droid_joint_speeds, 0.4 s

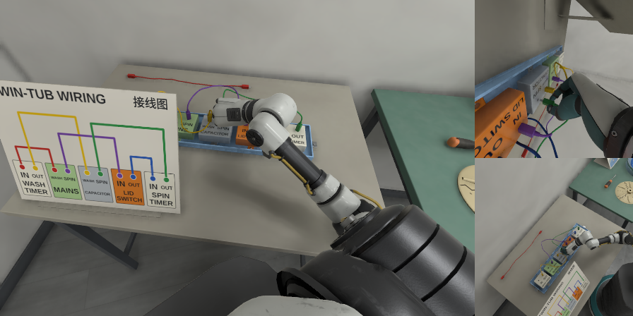R joints 5 36 122 39 -55 -65, 531 -324 80, 74 -33 -58, 40 92 -1, 1, tips 14 35 125, 16 58 126, 7 44 66, -10 42 59, -21 41 53. Torso joints 315. Base. Camera 82 -48 557, 48 -36 -80, -56 -83 3

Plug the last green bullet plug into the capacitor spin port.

[-0.01, -0.05, -0.03, -0.03, 0.02, -0.06, 1.00, 0.000, 0.000, 0.000, 0.000, 0.000, 0.000, 0.000, 0.003, -0.003, 0.000, 0.000, -0.003, -0.001, 0.002, -0.002, 0.000, 0.000, 0.000, 0.000]
